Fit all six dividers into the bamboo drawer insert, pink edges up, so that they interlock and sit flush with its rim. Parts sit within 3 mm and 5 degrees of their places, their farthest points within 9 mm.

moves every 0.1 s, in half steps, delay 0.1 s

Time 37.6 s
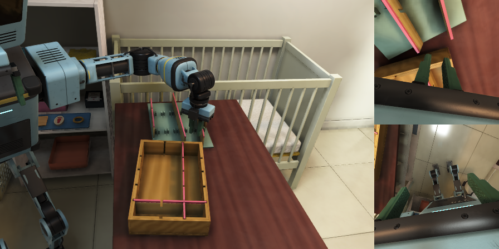C536 R404595384501600501424501435110e350576341 L524668474501600498589499454022e467627526

L518506610503460500500e477532522
L519506605503460500500e477516522
L518508596503462500500e484506518
L515510577503466500500
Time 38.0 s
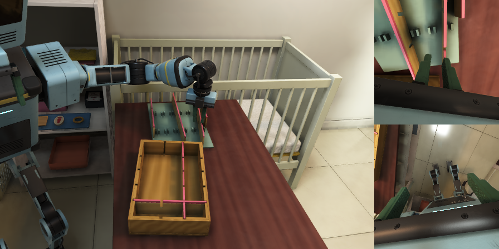C536 R404595384501600501424501435110e350576341 L528670500500600498599499486022e460639531

L512510558503470500500
L507508534500480500500
L503506517500490500500
hold
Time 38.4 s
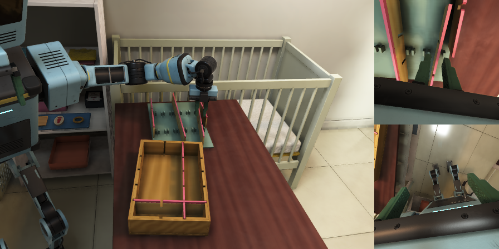C536 R404595384501600501424501435110e350576341 L530672510500600498600500505022e459641532

L501500501
hold
hold
L501510501
L501522501
